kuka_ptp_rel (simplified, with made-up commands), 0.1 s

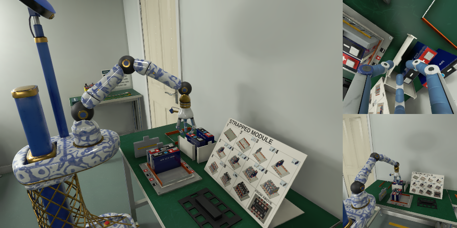R joints 3 44 -25 81 19 59 -36, 571 -176 147, -1 -1 -100, 100 7 -1, 32, tips 0 -24 147, 21 12 147, -21 12 147. Torso joints 580. Base. Camera 33 -1170 665, 39 86 -34, 90 -43 -6

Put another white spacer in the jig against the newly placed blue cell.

PTP_REL {A1 0.11, A2 0.79, A3 0.18, A4 0.19, A5 0.34, A6 -0.90, A7 0.30}
